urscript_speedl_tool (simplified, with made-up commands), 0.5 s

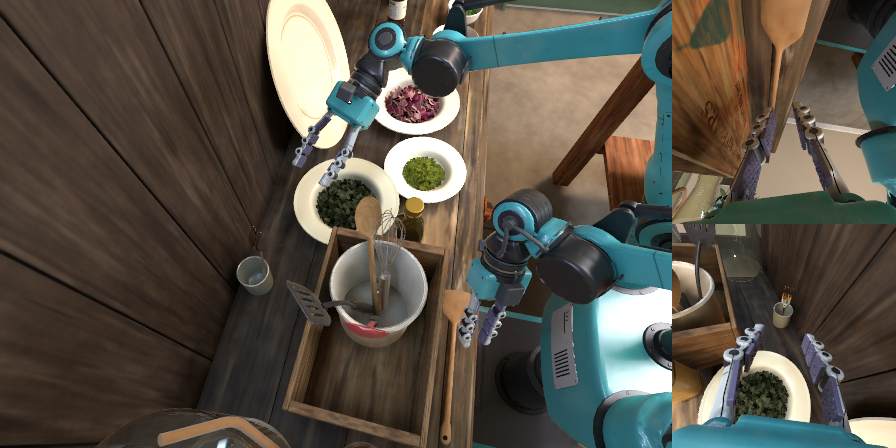R -69 605 451, -56 55 -62, -74 0 67, 58. L 224 733 161, -11 87 -49, 97 19 13, 27. Camera 832, -4 88 48, 100 4 0

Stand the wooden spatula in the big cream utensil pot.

right: speedl(in_tool([0.000, 0.000, 0.000, 0.00, 0.00, 0.00]), a=5)
right: rq_move(127)
left: speedl(in_tool([0.088, -0.003, 0.052, 0.20, -0.14, 0.50]), a=5)
left: rq_move(195)
